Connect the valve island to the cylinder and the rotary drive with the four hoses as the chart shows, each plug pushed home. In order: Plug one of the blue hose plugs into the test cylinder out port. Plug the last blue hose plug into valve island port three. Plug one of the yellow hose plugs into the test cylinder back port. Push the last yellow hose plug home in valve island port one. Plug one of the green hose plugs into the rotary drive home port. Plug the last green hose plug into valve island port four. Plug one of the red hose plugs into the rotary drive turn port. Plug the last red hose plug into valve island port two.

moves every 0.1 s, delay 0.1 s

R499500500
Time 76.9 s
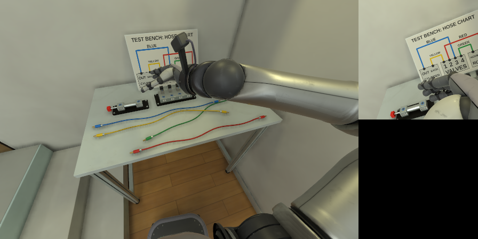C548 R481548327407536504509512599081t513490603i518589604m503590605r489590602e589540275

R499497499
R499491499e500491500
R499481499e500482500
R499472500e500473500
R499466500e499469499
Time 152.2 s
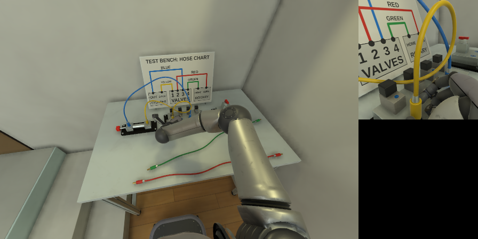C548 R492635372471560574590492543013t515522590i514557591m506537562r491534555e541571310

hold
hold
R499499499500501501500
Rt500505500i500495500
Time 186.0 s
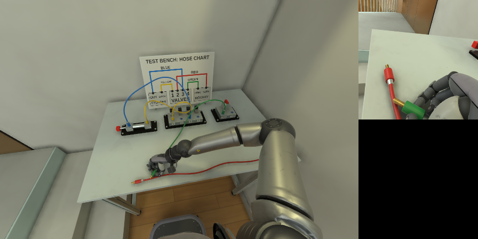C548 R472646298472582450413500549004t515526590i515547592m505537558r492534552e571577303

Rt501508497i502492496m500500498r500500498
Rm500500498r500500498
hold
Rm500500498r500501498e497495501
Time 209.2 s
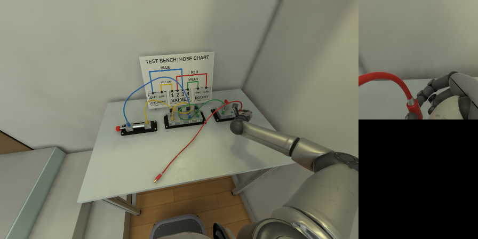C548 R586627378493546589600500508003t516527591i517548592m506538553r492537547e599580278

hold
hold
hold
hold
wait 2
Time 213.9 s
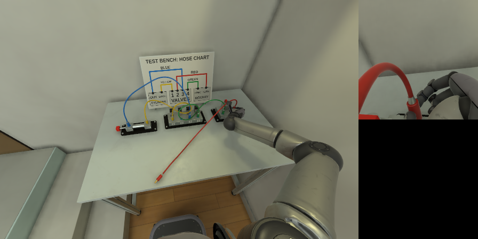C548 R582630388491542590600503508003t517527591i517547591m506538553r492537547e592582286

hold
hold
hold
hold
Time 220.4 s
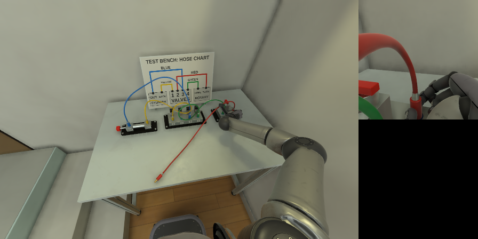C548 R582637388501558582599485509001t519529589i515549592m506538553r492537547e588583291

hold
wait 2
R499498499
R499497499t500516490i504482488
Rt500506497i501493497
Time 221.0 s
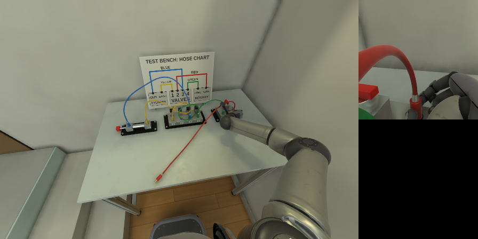C548 R581637388499558582599489509001t518529590i515549592m506538553r492537547e589583290

Rt500499500i500501500
Rt501498500i500502500
R499498499t501497500i500503500
Rt500496500i499504499
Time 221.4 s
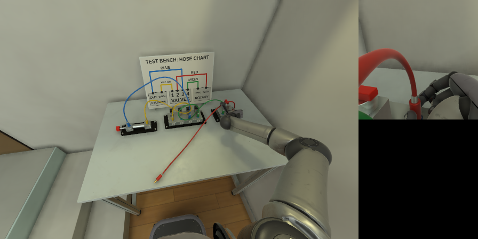C548 R581636387499558581599489509005t518527590i515550593m506538553r492537547e589582290

Rt498492501i499509499m500499504r500498504
Rt497495500i499507499m500500505r500497505
Rt497497500m500500505r500498506
Ri500501500m500500505r500499505
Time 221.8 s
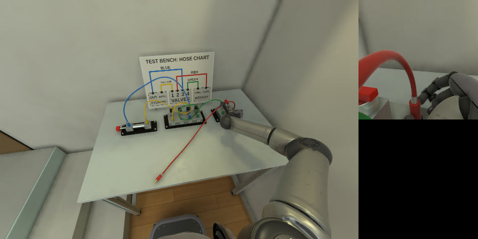C548 R581636387499558581599489509014t517521591i514558592m506537556r492535550e589582290

Rm500499504r500500504
Rt499500500m500499504
R499499499
R499497495
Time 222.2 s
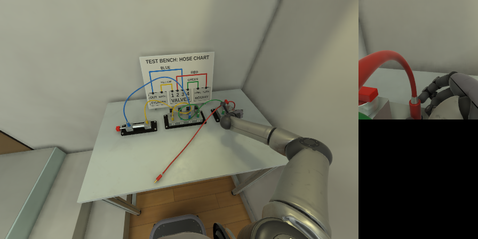C548 R581636387499558581599489509015t515520590i514559591m506536562r492534555e589582290

R499494489
R499488477
R498483466500499500500
R496479457499495499500
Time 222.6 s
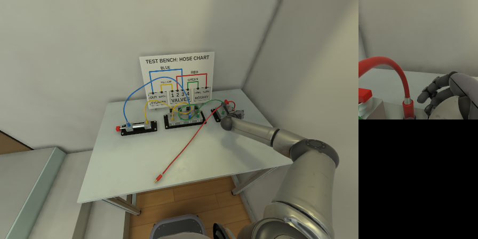C549 R581634383499558581599489509015t514520590i514559592m506536562r492534555e591581288

R492478452498489498500
R489478453498482497500
R486481456498478497500
R484483460498475497500
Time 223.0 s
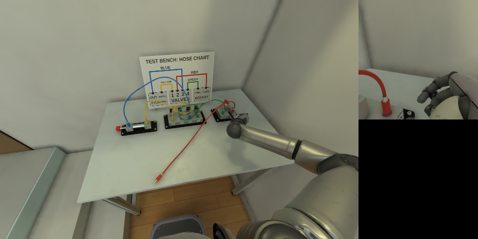C548 R579628369491560580597487521015t514520590i514559592m506536562r492534555e600578276

R481485464497474496500
R479487467497474496500
R478488469497474496500
R476489471498474496500
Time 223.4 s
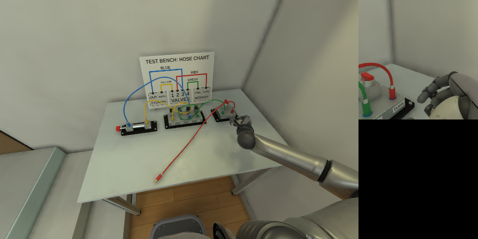C548 R573623358472563573587485547015t514520590i514559592m506536562r492534555e607578259

R475489472498474496500
R474490474497474496500
R473491475497474496500
R471492477497474496500e502495477
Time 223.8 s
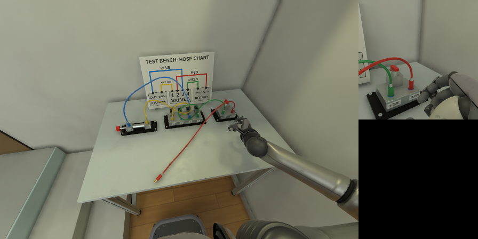C548 R565620349456566561570483569015t514520590i514559592m506536562r492534555e609579247

R470493478498474496500
R468493479497473497500
R468494480497474497500
R466494481497474497500
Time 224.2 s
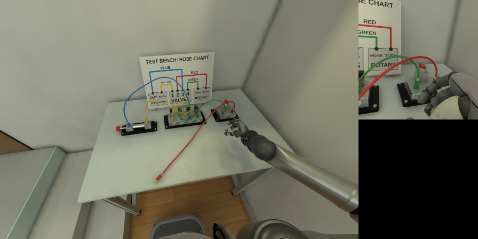C548 R557619342445570546550483585015t514520590i514559592m506536562r492534555e609578241

R465495482497474496500
R463496482498474496500
R461497482498474496500
R459498482497474496500
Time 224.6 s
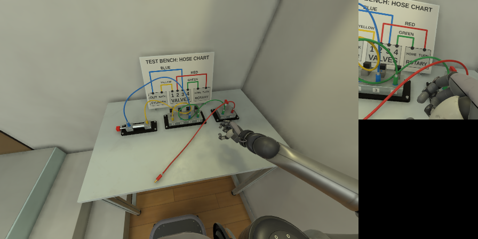C548 R544617335437574525520484597015t514520590i514559592m506536562r492534555e610575241

R457499482497473496500
R455500482497473496500
R453502481497473496500
R451503479497474496500
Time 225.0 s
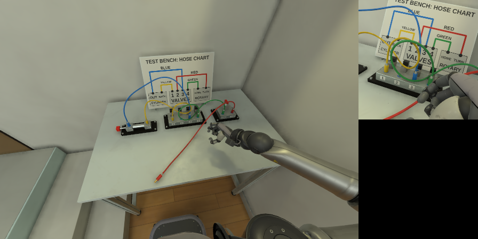C548 R531617328436577504491487599015t514520590i514559592m506536562r492534555e609573246

R449504478497474496500
R447505476497474496500
R446507475497474496500
R445510472497474496500
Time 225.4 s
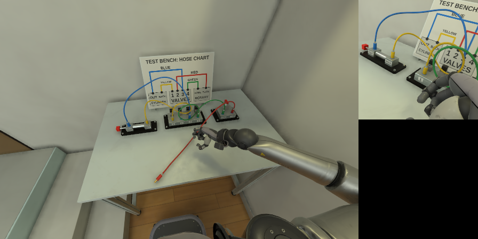C548 R516619321441580484464491593015t514520590i514559592m506536562r492534555e608577257

R445513470497474496500e481520546
R445517468497474496500
R446521467497474497500
R451527470498477497500
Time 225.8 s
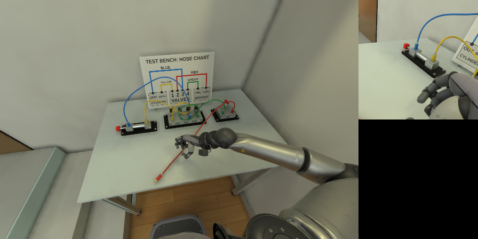C548 R499623311452581466439496579015t514520590i514559592m506536562r492534555e602582271

R457532474498481497500
R469532481499487498500
R479528486
R489519492
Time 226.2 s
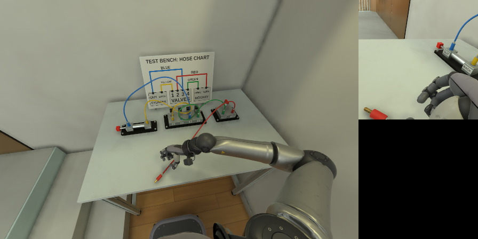C548 R487633302462581456424500565015t514520590i514559592m506536562r492534555e593589284

hold
hold
hold
hold
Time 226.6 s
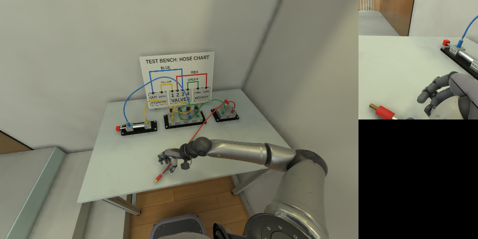C548 R485636301463581455423500564015t514520590i514559592m506536562r492534555e591591286

R494502494
R489506487
R484513481
R482519479500499499500e487518506
R485521483
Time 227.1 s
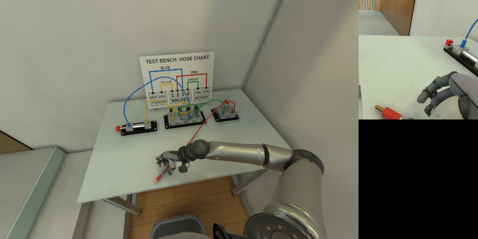C548 R484637299463581455423500564015t514520590i514559592m506536562r492534555e590593287

R490520488
R494517494
R497514497
R498509498
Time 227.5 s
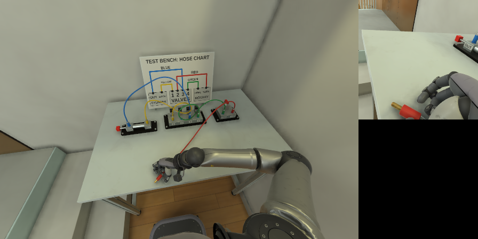C548 R480644294464582455422500563015t514520590i514559592m506536562r492534555e587598288

hold
hold
Rt500504500i500496500
Rt500505500i500495500
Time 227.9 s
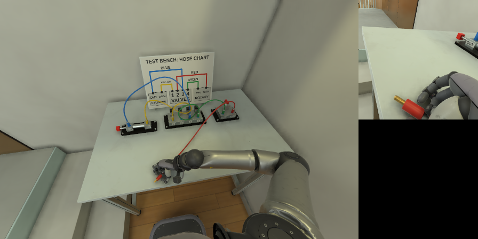C548 R479646294464582455423500563015t514520590i514559592m506536562r492534555e586599288

hold
Ri500495500
Ri500495500
Rt500501500i501495500
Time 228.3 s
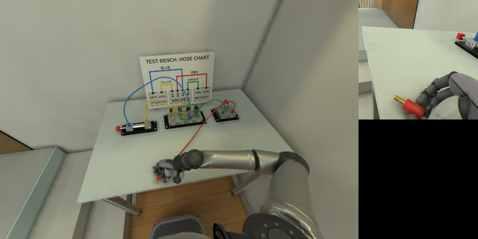C548 R479646294464582455422500563008t514525590i515554592m506536562r492534555e586599288

Rt500502500i501495500
Rt500503500i500495500
Rt500501499i500497499
Rt501505498i501494497m500500498r500500498
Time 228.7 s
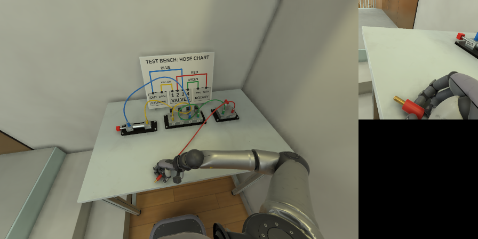C548 R479646294464582455422500563005t514526591i515550592m506536562r492534555e586599288

Rt501508496i502491495m500500497
R499498500r500500498
R499495500t501506498i501495497m500500497r500500498
R499490500t500504499i500496498m500500497r500500498
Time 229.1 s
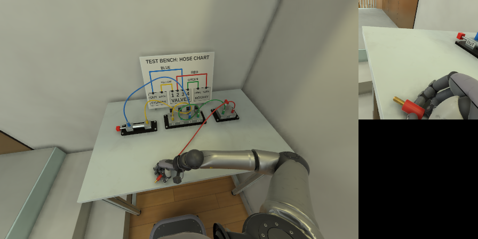C548 R479647294464582455422500563003t515526590i516548592m506536559r492534553e586599288

R499488500r500500498
R499489500m500500498r500500498
Ri501496498m500501498
hold
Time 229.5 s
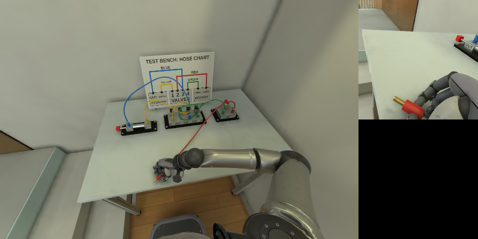C548 R479644294464582455422500563003t514526591i515548592m506536556r492534551e587597288

Rr500501499
hold
hold
R499491500t501507497i501493496m500500501
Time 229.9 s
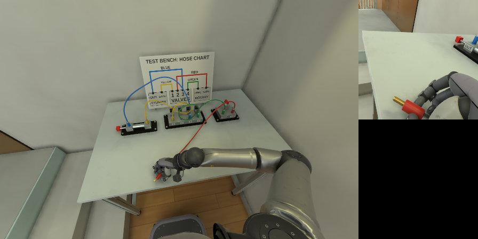C548 R479643294464582455423500563004t514526591i516548592m506537555r492535550e587597288

R500481501501500500500t502510495i502490494m499500500r500500499
R501467506504499499500t502512494i502489493m500500499r500501498
R502458512508498497500i502489494m500500498e502481505
R503456519513496495500t501511495e500479507
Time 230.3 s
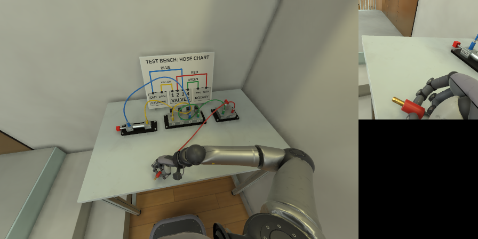C548 R479637295464583457422499563003t514527590i518548592m505537555r492536548e587595289

R504458522517494493500e499479508
R505464524520493492500r500500499
R507470523522493491500
R508476523523493491500
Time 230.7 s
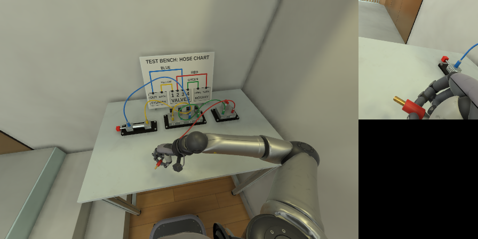C548 R481624302473592471418494558003t514527590i515548592m505537554r492536547e587588291

R509481523523493491500
R509485523523493491500
R510487523523493491500
R510490523523493491500
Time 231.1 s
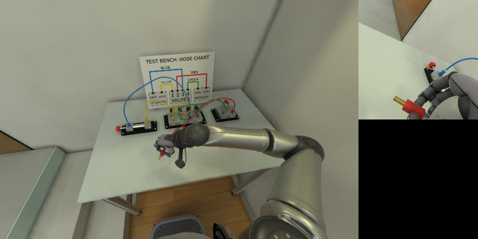C548 R485619310483598493414489549003t514527590i515548592m505537554r492536547e587583292

R510492523523494491500
R510494523523494491500e501496499
R510495523523493491500e502498498
R511497524523493491500e502499497
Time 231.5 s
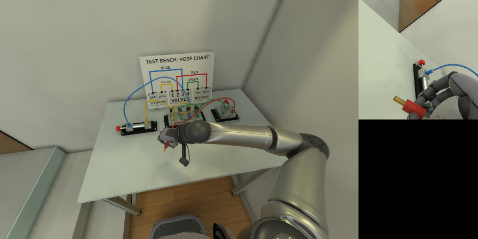C548 R488616319492598517409486539003t514527590i515548592m505537554r492536547e587580292

R511498525523493491500e504500496
R511500525522493491500
R511502525522493491500
R511504525523493491500
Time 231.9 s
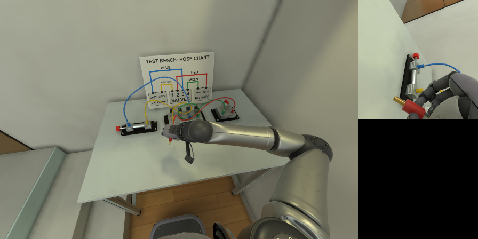C548 R492616326498593537406486530003t514527590i515548592m505537554r492536547e588580291

R512505525523494491500e504498495
R512506526523494491500e505496495
R512507527523494491500e504493496
R512510529523493491500e505493496
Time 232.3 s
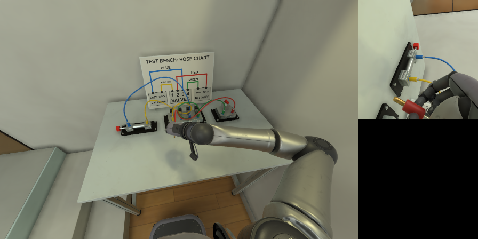C548 R496617336504579561402490519003t514527590i515548592m505537554r492536547e590580290

R512512531523493491500e502494498
R511514532521493491500t502510496i502489493m500501499e500497500
R510515532520494492500e499496502
R508515530515495494500e496499504
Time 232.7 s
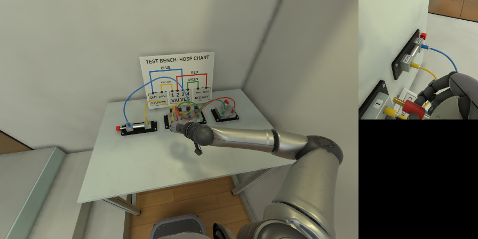C548 R500620347505562579401496510003t514527590i517548592m505538553r492536547e591578289

R506515528511496496500e495496506
R504514523t502511495
R502511519
R501507512
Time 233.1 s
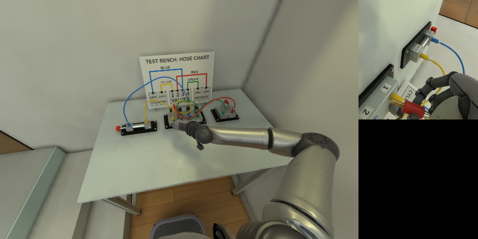C548 R502625356504551586400499505003t513527590i518547592m505538553r492536547e589577290

R500504506
hold
hold
hold
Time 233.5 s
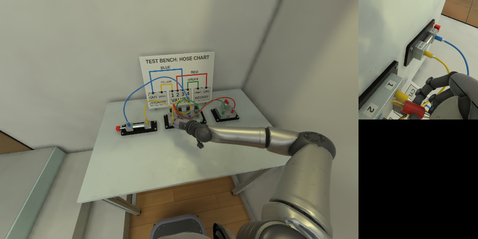C548 R503626358504551586400499505003t513527590i518547592m505538553r492536547e588577291

R499500508t502510496i499490495e495495505
R500501517499500501500t503508497i499492496e493492507
R500501525499501503500t502507497i499493496e488490510
R500502529499500504500t502506498i500493497e487492511
R501503531499500505500i500494497e488494510
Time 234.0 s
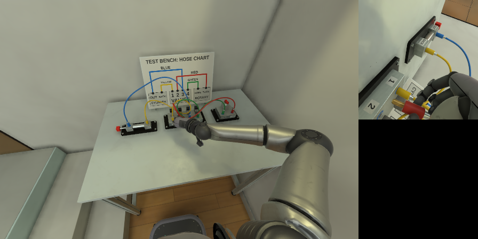C548 R503627361504552586400499505003t513527590i516548592m505538553r492536547e586576293

R501503531498500506500t502505498
R501503529498500505500
R500503525498501505500t502505498i501495497m500499501r500500501
R500502517
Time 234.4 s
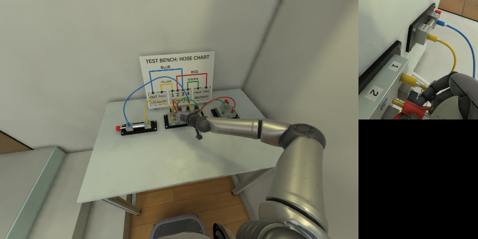C548 R503627372501553585400493505004t513527590i515548592m505538553r492536547e582574296

hold
Rm500500501r500500501
Rt501505499i501495498
R499500500
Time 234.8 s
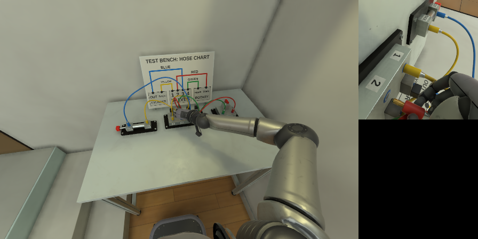C548 R503628376500554584401490506004t514527590i515548592m505537554r492536547e581575297

Rm500500501r500499501
hold
hold
Rr500500501
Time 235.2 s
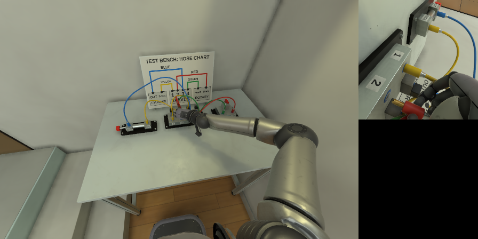C548 R503628376500554584401490506004t513527591i515548593m505537555r492535548e581576297

hold
hold
hold
R499499498500500502500
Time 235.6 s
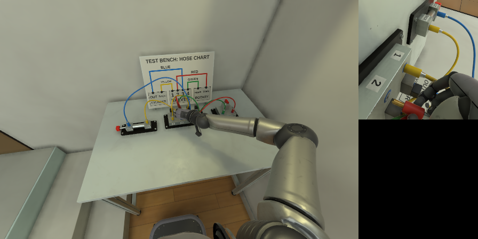C548 R503628376500554584401490506004t513527591i515548593m505537555r492535549e581576297

R500500496500500503500
R500502496500500503500
R500503497
R500505499
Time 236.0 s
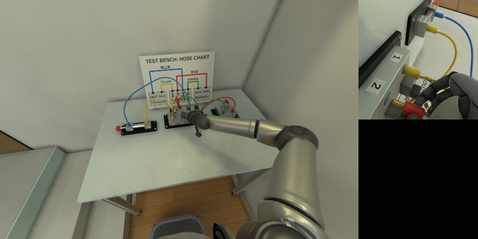C548 R503629375498554584401487506004t513527591i515548593m505537555r492535549e582577297

R499504499
R500504499
R499503499
R499502498
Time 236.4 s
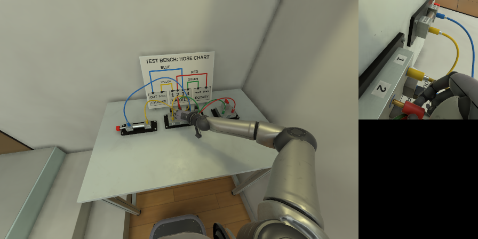C548 R503630375498554584401487506004t513527591i515548593m505537555r492535549e582579296

R499502498
R499504497
R500505498
R499505498
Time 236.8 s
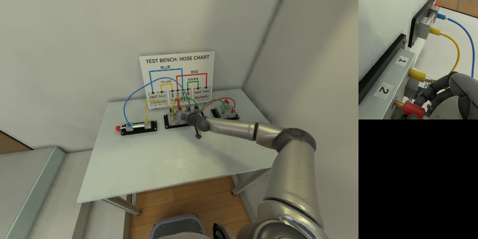C548 R503631375498554584401487506004t513527591i515548593m505537555r492535549e582580296

Rt502505498i501494497
Rt502506497i501493496r500500499
Rm500500499r500501499
Rt503507497i502492496
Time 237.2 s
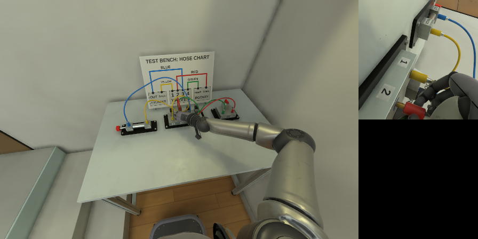C548 R503631375498554584401487506003t512527590i515548593m505537555r492535549e582580297

Rt503508497i502491496m500500498r500501499
Rt503511495i502489493m500500499
R500503499500499501500t504518490i503483488
R500503499500499502500t505523486i503479483
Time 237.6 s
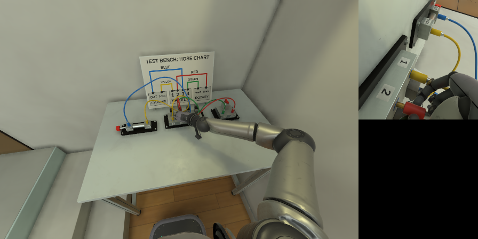C548 R503631375498554584401487506003t513527590i518547592m505537553r492536547e582580297

R501503499t505523485
hold
hold
Rt506523485
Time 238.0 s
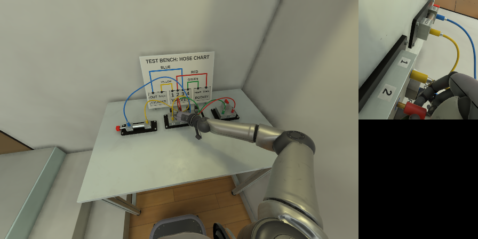C548 R503632375497554584401485506002t512528590i516547592m505537553r492537547e583582296

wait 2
R500503499499500501500
R500503498500500502500
R500506498500500503500
R500509498500500503500
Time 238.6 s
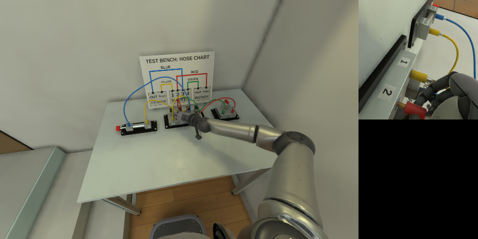C548 R503632375496553584401484506002t511528590i516547592m505537553r492537547e583582296

R501512499499500503500
R501513500i505478483
R502516499499500502500
R502519499499500502500
